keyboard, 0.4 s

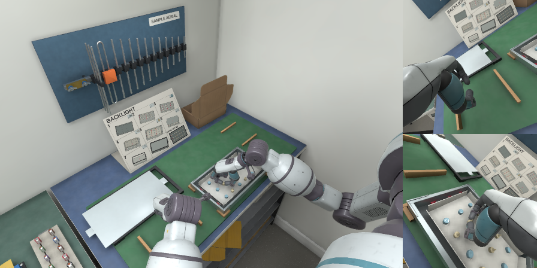R 113 914 708, 0 100 0, -94 0 33, 0, tips 26 43 133, 28 70 135, 9 56 80. L -110 834 478, 0 100 0, 71 0 -71, 6, tips 24 -39 133, 26 -77 135, 8 -54 93. Base. Camera 1783, 1 65 76, 100 -1 0

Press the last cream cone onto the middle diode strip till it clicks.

R> d1 f12 thumb 0 4 -3 index 1 -4 -2
